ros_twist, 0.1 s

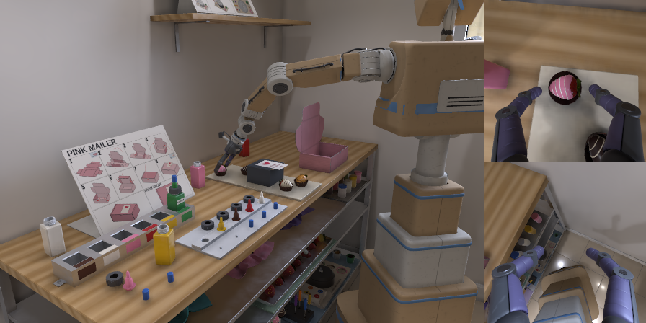R 411 -174 155, 50 -3 -87, -30 -94 -14, 67, tips 0 -42 146, 0 41 147. L 335 758 47, 29 42 -86, 83 -56 1, 75, tips 0 46 146, 0 -45 147. Base. Camera -1223 875 578, 94 -12 -31, -14 -99 -1

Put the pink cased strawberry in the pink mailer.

right_twist: {linear: {x: 0.000, y: 0.000, z: 0.000}, angular: {x: 0.00, y: 0.00, z: 0.00}}
right_gripper: {position: 0.067}
right_thumb: {thumb_x: 0.000, thumb_y: 0.000, thumb_z: 0.000}
right_index: {index_x: 0.000, index_y: 0.000, index_z: 0.000}
left_twist: {linear: {x: 0.007, y: 0.009, z: -0.059}, angular: {x: 0.00, y: 0.00, z: 0.00}}
left_gripper: {position: 0.075}
left_thumb: {thumb_x: 0.000, thumb_y: 0.000, thumb_z: 0.000}
left_index: {index_x: 0.000, index_y: 0.000, index_z: 0.000}
cmd_vel: {linear: {x: 0.000, y: 0.000}, angular: {z: 0.00}}
